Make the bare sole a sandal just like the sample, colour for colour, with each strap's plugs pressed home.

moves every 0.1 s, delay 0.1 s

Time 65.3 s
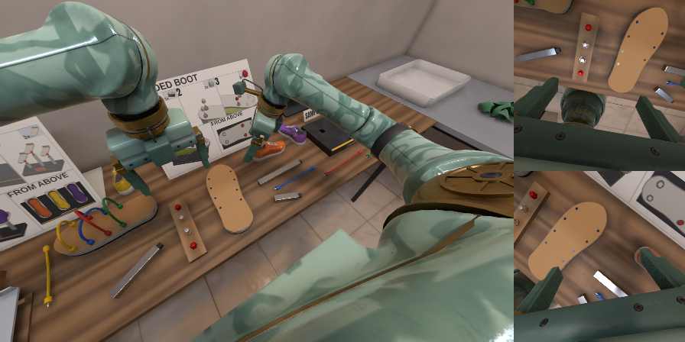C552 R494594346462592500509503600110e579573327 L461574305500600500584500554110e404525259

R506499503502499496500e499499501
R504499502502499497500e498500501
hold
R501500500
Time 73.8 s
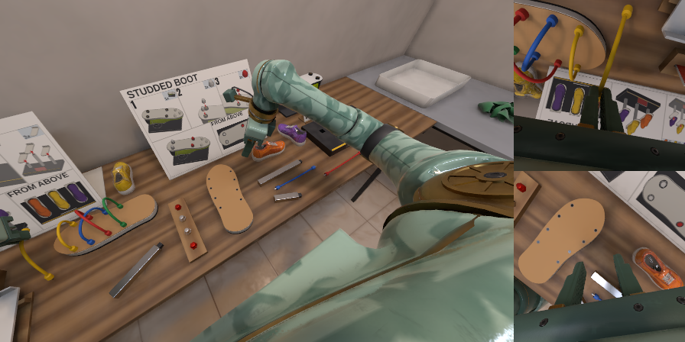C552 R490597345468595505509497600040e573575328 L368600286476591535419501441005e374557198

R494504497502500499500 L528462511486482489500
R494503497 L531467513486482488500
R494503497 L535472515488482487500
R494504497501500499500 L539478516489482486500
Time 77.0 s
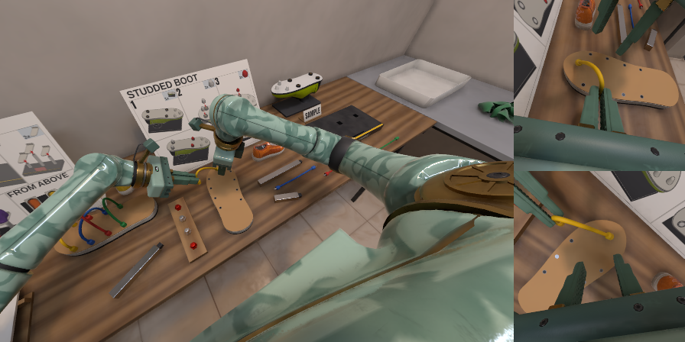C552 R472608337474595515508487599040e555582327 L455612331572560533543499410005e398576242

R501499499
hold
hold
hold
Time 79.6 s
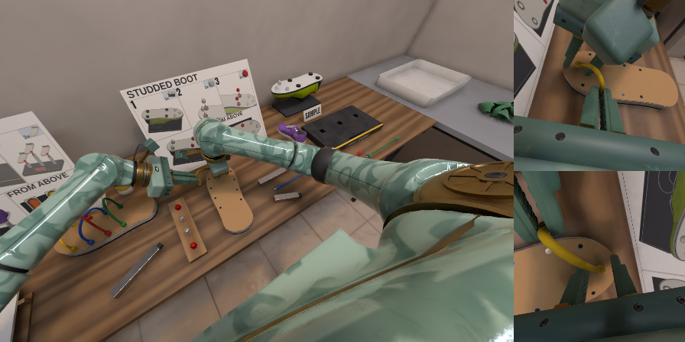C552 R462623345480594527456467583012e545587323 L455612331572560534543499409005e398576242

hold
R500499499499501500500 L500500500
R500497499498502501500 L500500501500501500500
R500495499496504503500 L501500502500502500500
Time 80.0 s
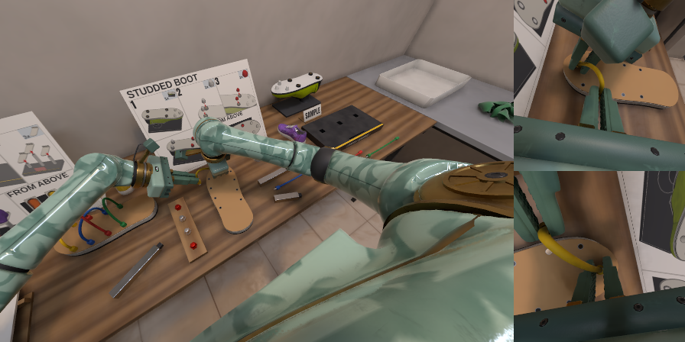C552 R462622344480594526457468584012e545587323 L455612331572561533542499409005e399576242

R501494499494506505500 L501500503500503501500
R503494499492508507500 L501501503500505501500
R505494499490509509500 L502501504500506501500
R507495499489510510500 L502501505500505501500
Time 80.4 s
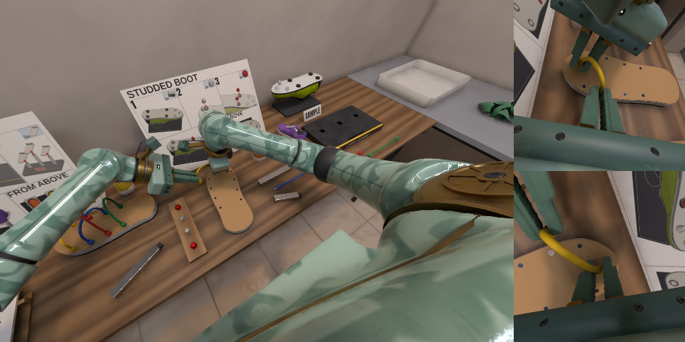C552 R463620344473595517470475592012e548587323 L455613333574561528536500407005e401575246

R509496500490510510500 L502501506500505501500
R510497500490509510500 L502501505499506501500
R510497501491509511500 L502501505499506501500
R510497502492509512500 L502501505500506501500
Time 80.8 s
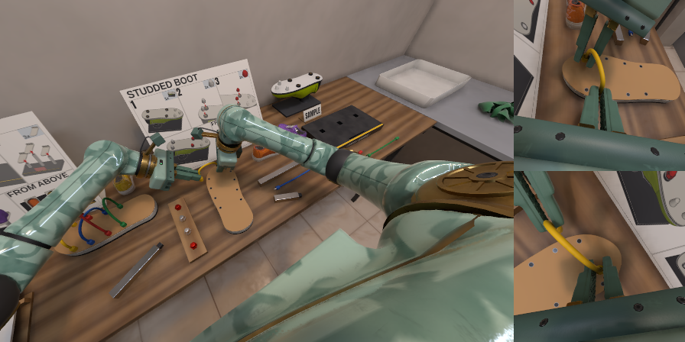C552 R467619345460591508487486598012e557589322 L456613335575562521528499404005e406573251

R510497502493508512500e522509489 L501501505500505501500
R510498501493507512500 L501501504500504501500
R509498501494507512500 L501503503500503501500
R508499502495506510500 L501503501500502501500
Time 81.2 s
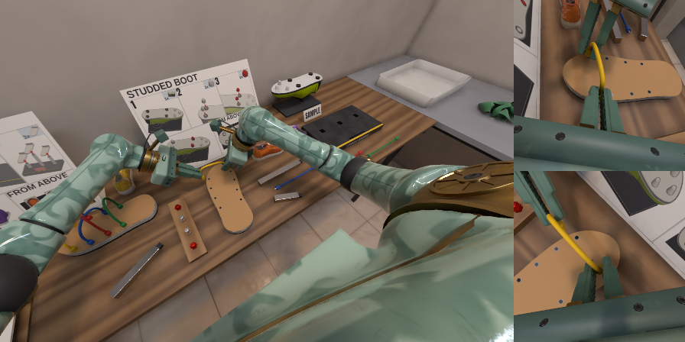C552 R471618345445583504500496600012e567592317 L456614337576563516521499402005e411571256

R507501501496505508500 L500503500
R504502500498503506500 L500503500500501500500
R502503500499502503500 L499503500
R502502501
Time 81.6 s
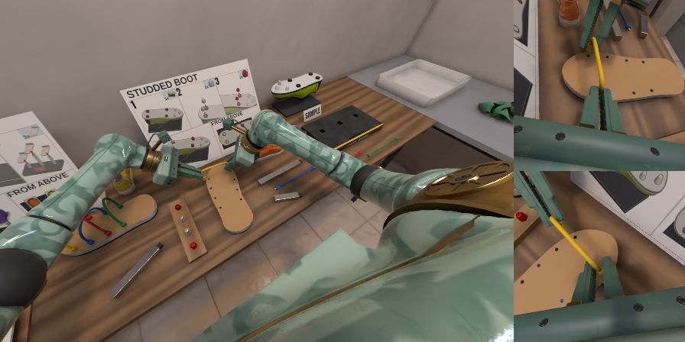C552 R473618346438578503506500600012e571594313 L457616337576563515519499402005e413571257

R501501500 L499500499
hold
hold
L500500500
R501500500499500500500 L502499502
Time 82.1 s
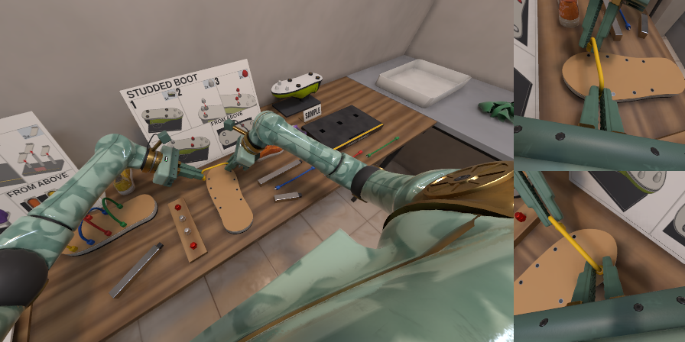C552 R473619346438578503506500600012e571594313 L457616337576563515520499402005e413572257

R501499500497500500500 L505498504
R501499500497500500500 L506498506
R501499499498500500500 L505499506
R500499499498500500500 L504499504
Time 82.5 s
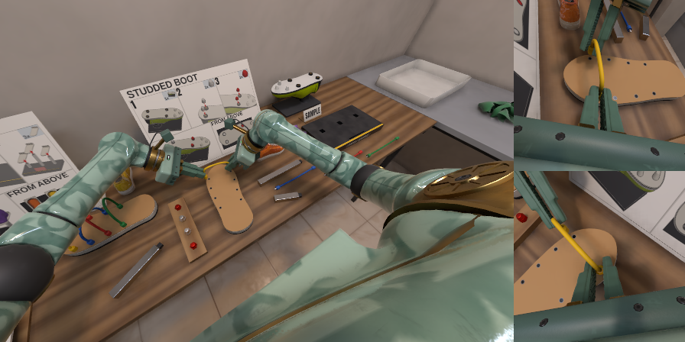C552 R474619346438579501506504600012e571594314 L458616339576563514519499402005e416570260

hold
hold
hold
L499500499
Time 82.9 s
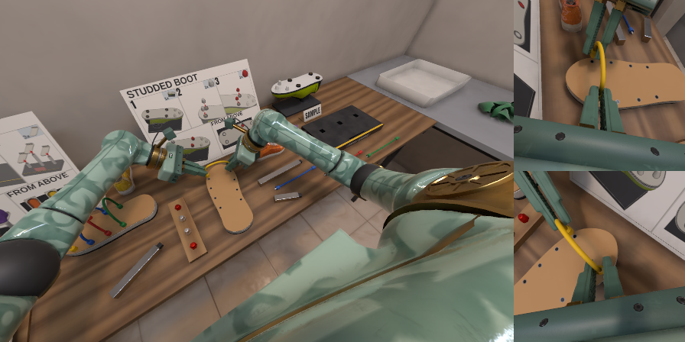C552 R474619346438579500506505600012e571593314 L459615340576563515520499402005e416570260

R501500500 L498501499501500500500
R501502500
R501504500 L500501500
R500504500 L500502500
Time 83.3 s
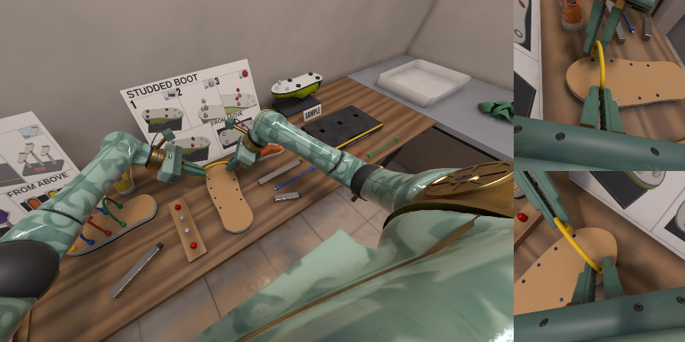C552 R474620346438579500506505600012e571594314 L458616340576563515520500402005e416571260

R500503500 L500503500
R500504499 L500504499
R500505499 L500505499
R501507499 L500506500
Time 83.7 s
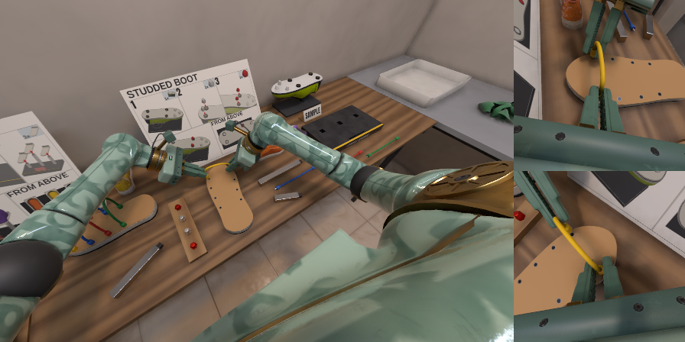C552 R474621346438578500506505600012e571594313 L458618340576563515520500402005e417571260

R501509499 L500508500
R501510499 L500509499
R501511499 L500511499
hold
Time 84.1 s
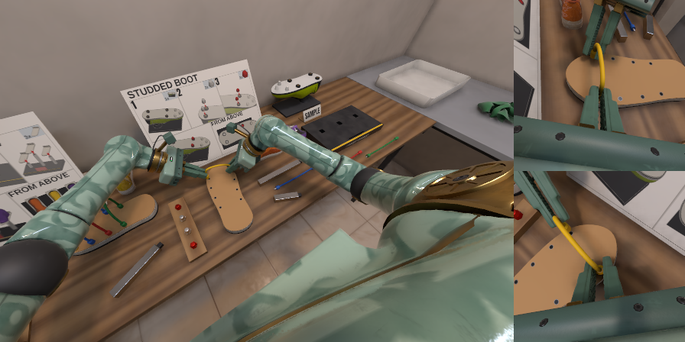C552 R474623347437578501506504600012e571595313 L458619341577562516520501402005e418572261

hold
R501504499 L500507499
R501501499 L500505499
R501500499 L500504499
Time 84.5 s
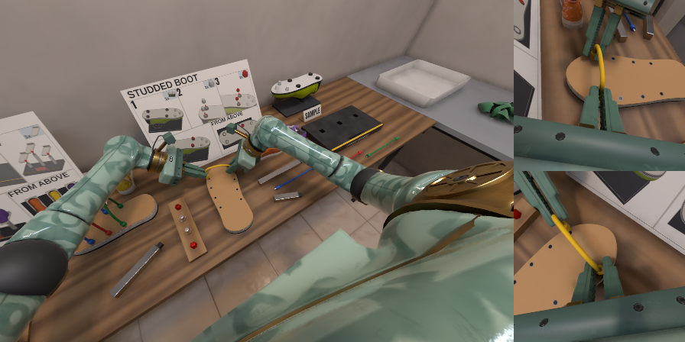C552 R474623347438578500506505600012e571595313 L458618340577562516520500402005e418571261

hold
hold
hold
L500502499
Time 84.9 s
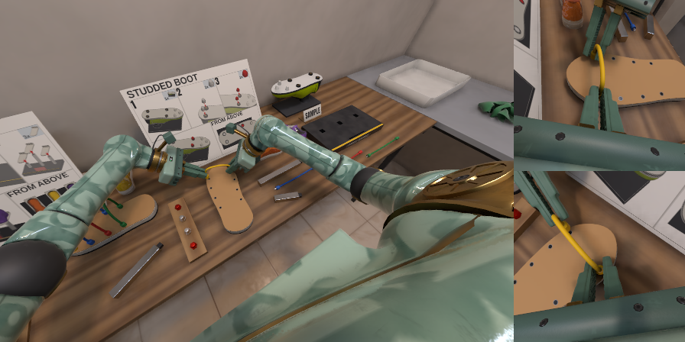C552 R474623346438578500506505600012e571595313 L458618340577562516520500402005e418571260

L500499499
L501497499
L502495500
L503495501
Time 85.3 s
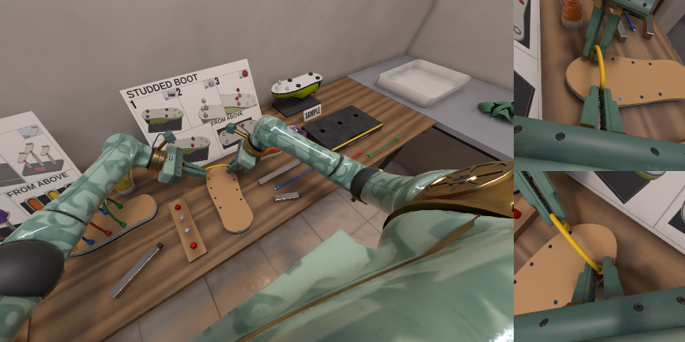C552 R474623346438578500506505600012e571595312 L459617340576563515520500402005e417571260

L504496501
L503498500
hold
hold
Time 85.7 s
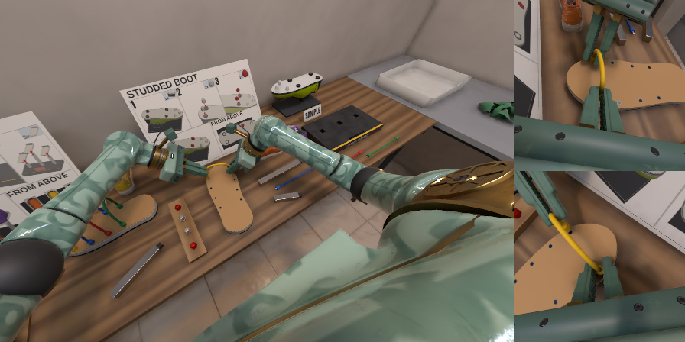C552 R474623346438578500506505600012e571595313 L460616340576563515520500402005e417571260

L499500499501500495500
L499500499502500492500
L500500499502500493500
L500501499501500496500
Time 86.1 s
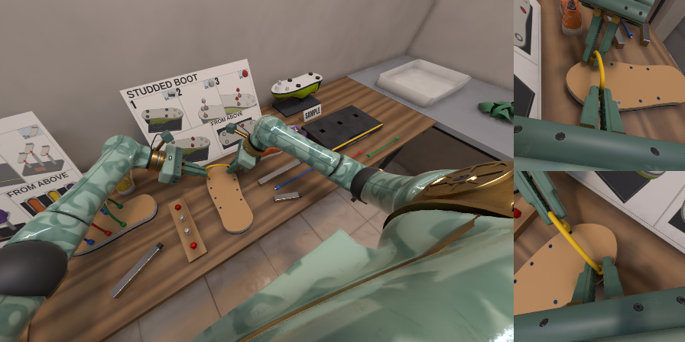C552 R474623346438579500506505600012e571595313 L459616340581556516520500402005e418572260

L500502499
L500503499
L500504499
L500505500
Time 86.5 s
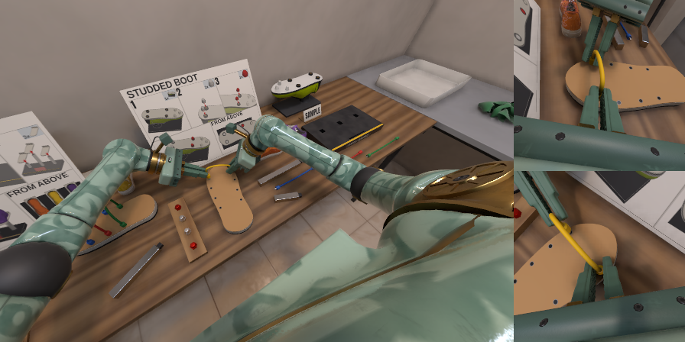C552 R474623346438579500506505600012e571595313 L459618340582555516520500402005e419573260

L500506500
L500508499
L500509499
L500509499
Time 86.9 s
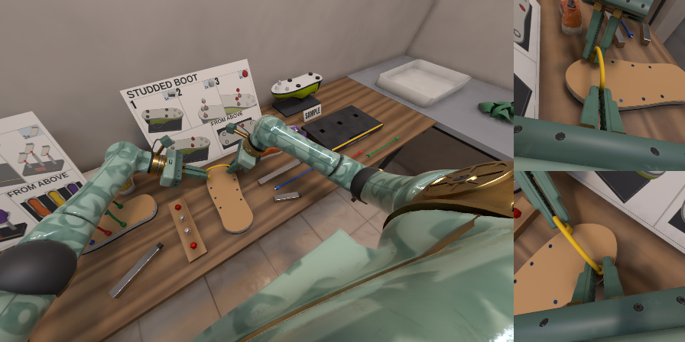C552 R474623346438579500506505600012e571595313 L459620340582554517520501402005e421573261

hold
hold
L501501499
L500498499
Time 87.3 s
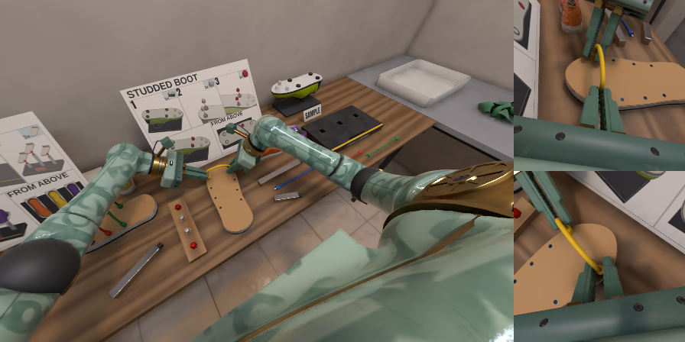C552 R474623346438578500506505600012e571595313 L459620340582555517520500402005e421573261

L500498499
hold
hold
R500500500500500500518 L500500499500500500525
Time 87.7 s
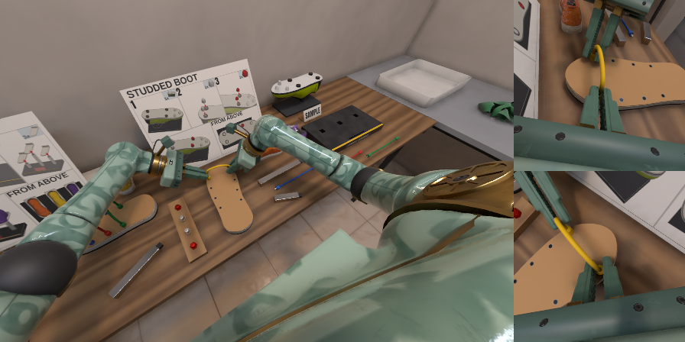C552 R474623346438578500506505600012e571595313 L459620340582555517520500402005e420573261

hold
hold
hold
L500499500
R502496499 L498497499
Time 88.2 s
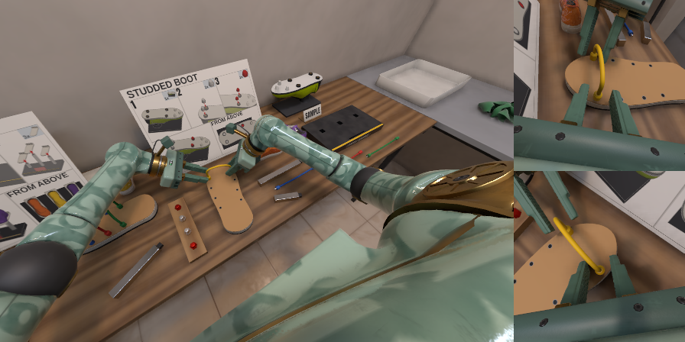C552 R474623346438579500506505600030e571595313 L459620340582555517520500402030e420573261

R505493499 L495495499
R509489499500499499500 L489492497
R512486499500498497500e507492506 L485487496500500501500
R514486498499497491500e502487512 L481481495500499503500e476493490
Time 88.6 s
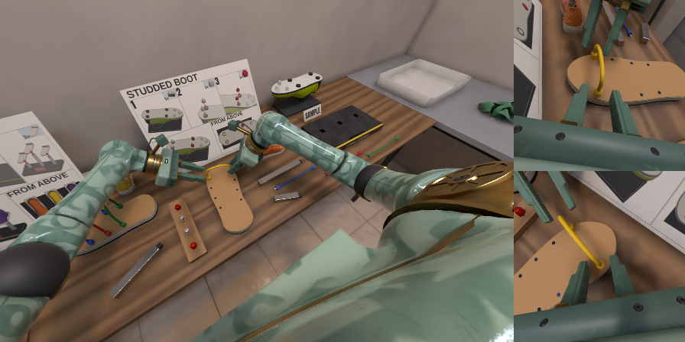C552 R477619346440580499505505600030e574592314 L455616339581556517520500402030e416572259

R515488497499495485500 L479477493499498505500e471490487
R514492496500491479500 L475476490498497508500e469488485
R514497495500489474500 L471477488497496510500e469486483
R513498496501488471500 L466481485497495511500e469484481
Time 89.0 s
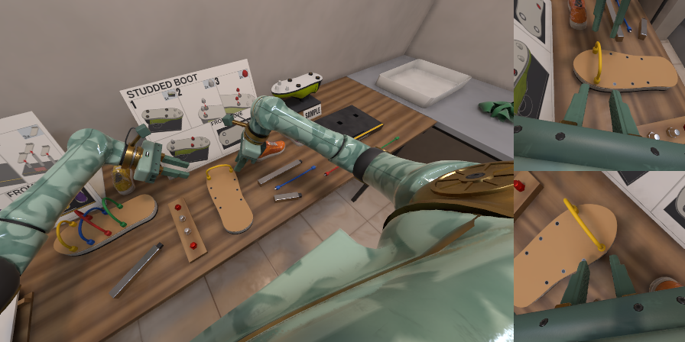C552 R483616344466594494494505600030e569583324 L444607335573565519525501403030e403567252

R513498496503488470500 L462485482496495512500
R513497497505487470500 L459488480496495512500
R513496498506487470500 L458489479496495512500
R512495499508487471500 L457489480495495512500
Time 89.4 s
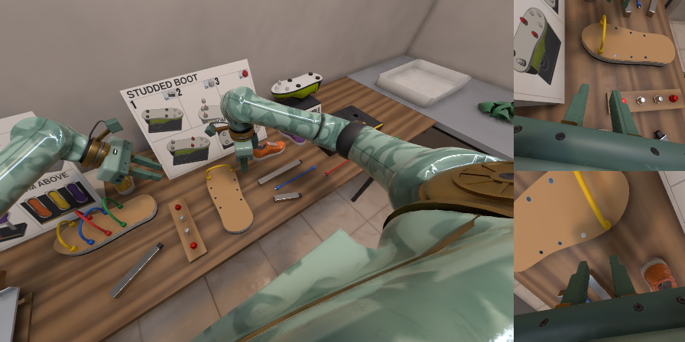C552 R489616343510600499477503597030e556571333 L427601327559578521533501406030e391560243

R511494499510486471500e465460515 L457489480495495512500
R510493499511486472500e462453513 L458489479495495512500
R510492500512487473500e459453508 L458489479495495512500
R509493500511488476500e460459502 L462490482495496511500
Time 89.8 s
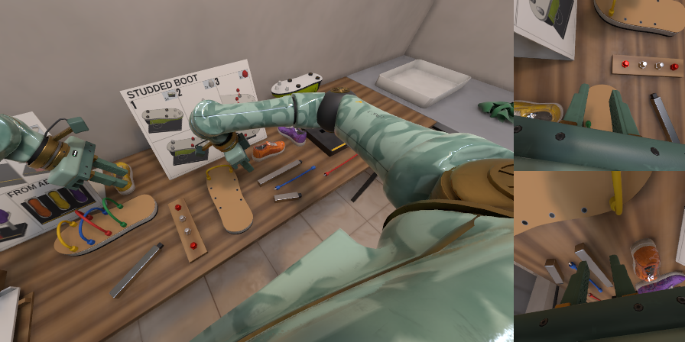C552 R494614343547586521458501591030e540553339 L408597319542589519540501408030e384553236

R507493501510490480500e464467498 L468491485495496509500
R505495501508493486500e472478496 L478494489496497506500
R503497500505495491500e482487496 L486496492498499504500
R501498500503497496500 L493497496499500503500
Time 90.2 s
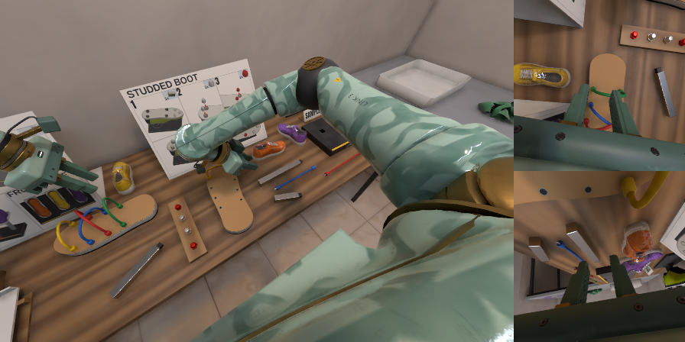C552 R497611344561569537448500585030e528543337 L397594314532593516544500410030e381548232

hold
hold
hold
hold
B498495500
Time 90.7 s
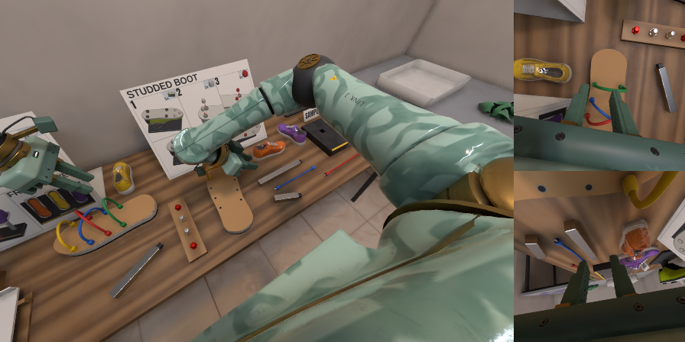C552 R496611344562568539447500585030e528542337 L397594313531594516544500410030e381548233

B494486500
B490476500
B486468500
R502499500 B483462501
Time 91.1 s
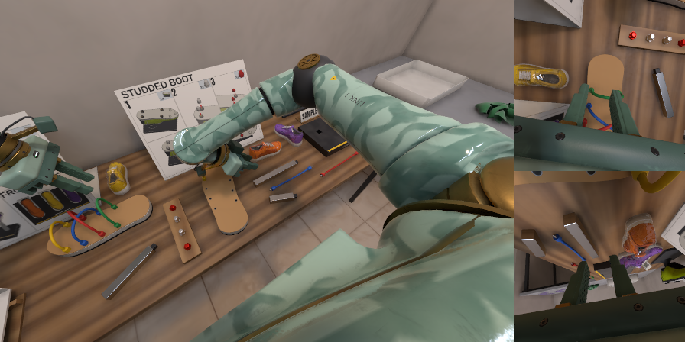C552 R497611344562568539447500585030e530542338 L397594314531594516544500410030e383548233

R501499499 B482457501
B481454500
B480453500
B481455501
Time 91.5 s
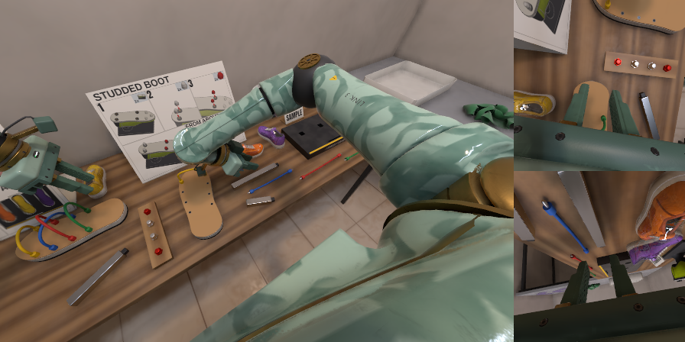C552 R497611344562569539447500585030e530542338 L397594313531594515544500410030e384548233

B483460501
B485467500
B489475500
B493484500
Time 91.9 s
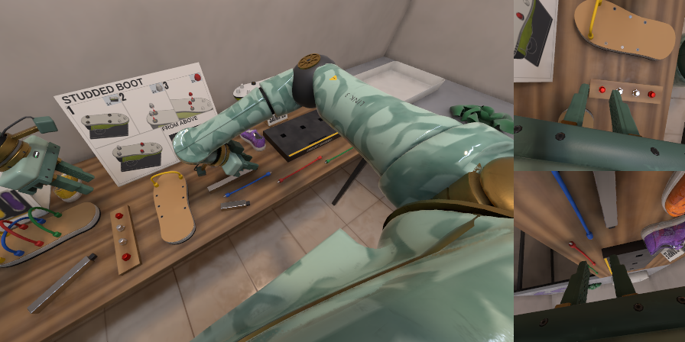C552 R496611344562569539447500585030e528542337 L397594313531594515544500410030e382548233

hold
hold
R499500499500500500510 L499500499500500500510
R500503499
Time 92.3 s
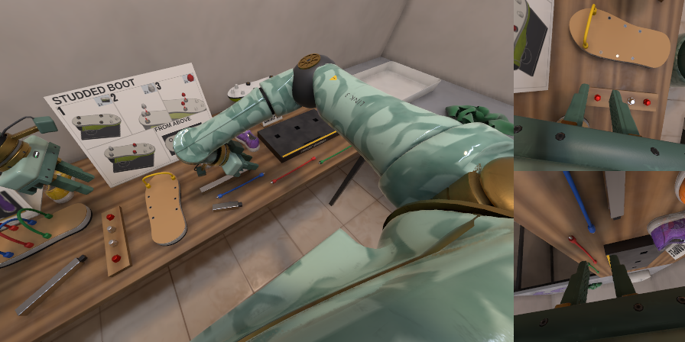C552 R497611344562568539447500585030e528542337 L397594313531594516544500410032e381548233

R501507500e496502499
R500513500500500499500e495504498
R500517500
R501520499
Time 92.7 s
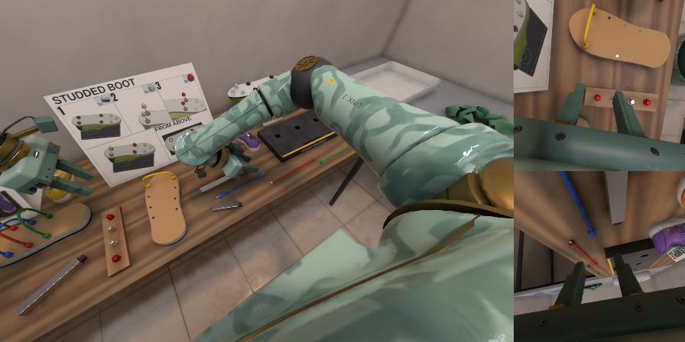C552 R497616344562568539447500585040e526545336 L397593313531594515544500410040e381548233

R501519499
R500514499
R500508500
R500504500
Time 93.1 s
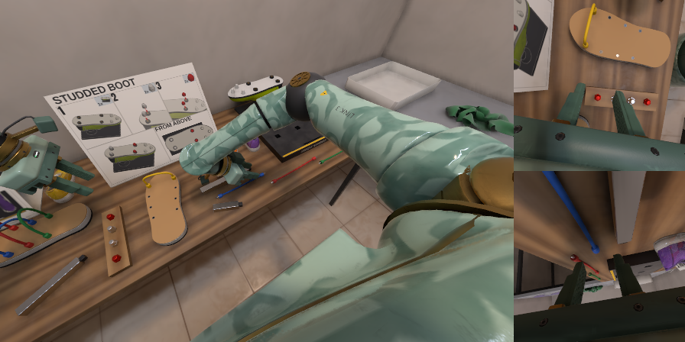C552 R496623344562568538447501585040e526550335 L397593313531594515544500410040e381548233

hold
hold
hold
R501500499501501500478
R502500500
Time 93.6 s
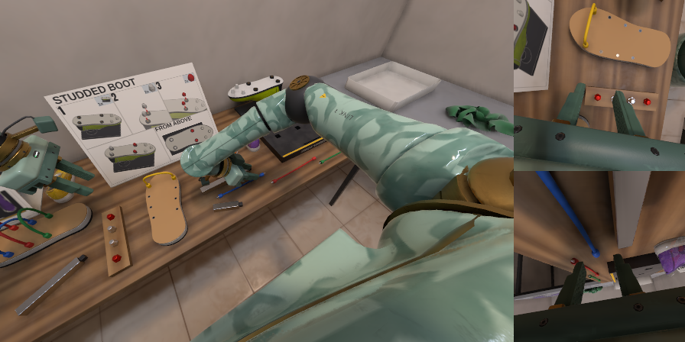C552 R496623344562568539447500585040e526551335 L397593313531594515544500410040e381548233

R503501500500500500500
R504502500500499500500
R505503500500499500500
R505504500500499500500
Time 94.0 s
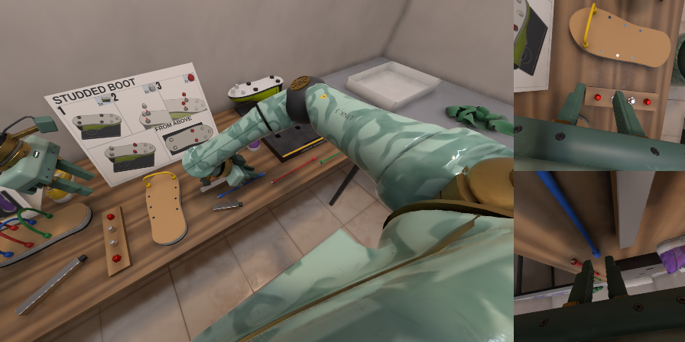C552 R498624344562568539447500585018e527551336 L397593313531594515544500410040e381548233

R505504500
R505503501500499500500
R505503501
R504503500
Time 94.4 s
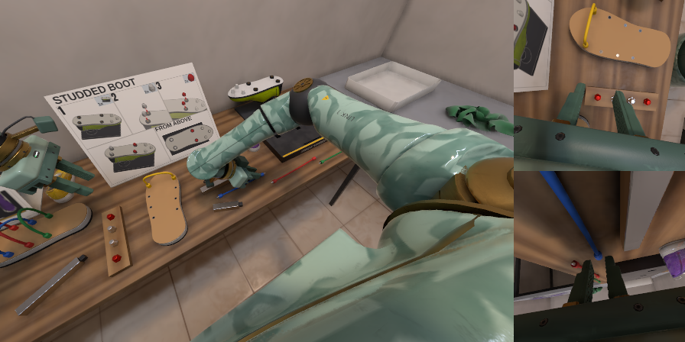C552 R500626344562568540446500584018e529553336 L397593313531594515544500410040e381548233

R504503500
R503504500500499500500
R502504500
R502505500
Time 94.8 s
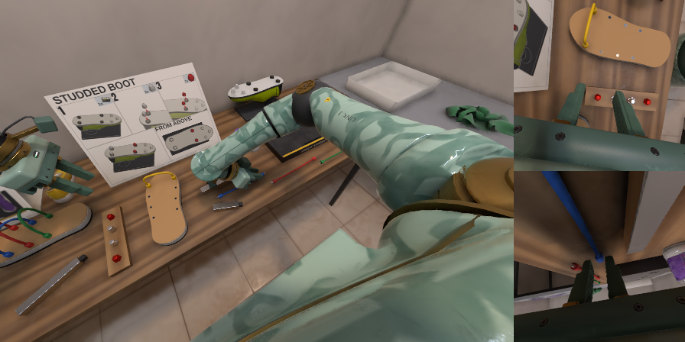C552 R501628344561568540445500584018e530554336 L397593313531594515544500410040e381548233

R501505500
R500505500
R500505500
R501505499
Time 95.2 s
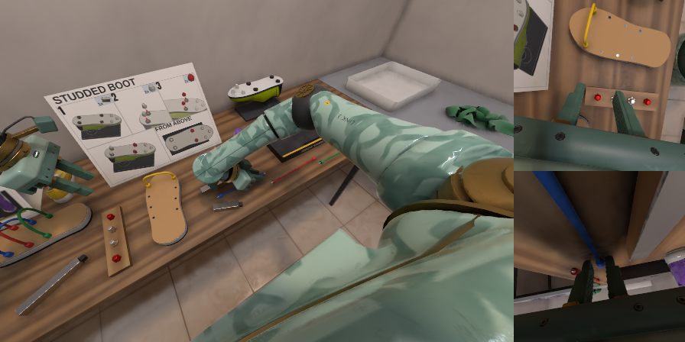C552 R501630345561568540445500584018e530556336 L397593313531594515544500410040e381548233

R500500500
R501500499
hold
hold
